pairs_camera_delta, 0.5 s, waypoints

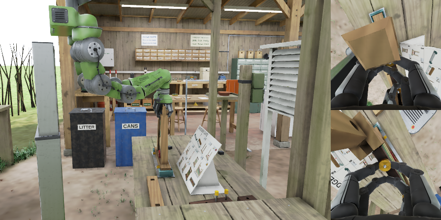R -6 48 1648, -1 98 18, -90 -9 43, 18, tips 17 -19 145, 18 16 145, -18 5 140, -18 -4 141. L -30 23 1761, 0 100 9, 98 2 -21, 0, tips 19 9 146, 18 -4 147, -18 -12 148, -18 1 143. Base. Camera 1364, 1 -98 -18

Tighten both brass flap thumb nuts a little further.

R: position x=+3 y=-2 z=-3 rotation rx=-0.1 ry=+8.8 rz=+1.6 grip=-14 thumb thumb_x=+1 thumb_y=+13 thumb_z=-5 index index_x=+0 index_y=-19 index_z=-8 middle middle_x=+0 middle_y=-13 middle_z=-7 ring ring_x=+0 ring_y=+14 ring_z=-7 | L: position x=+1 y=+2 z=-1 rotation rx=+0.6 ry=-0.1 rz=+0.3 thumb thumb_x=-7 thumb_y=-6 thumb_z=-3 index index_x=+0 index_y=+5 index_z=-2 middle middle_x=+0 middle_y=+3 middle_z=-1 ring ring_x=-1 ring_y=+5 ring_z=+3 | base forward=+0 left=+0 turn_left=+0.0
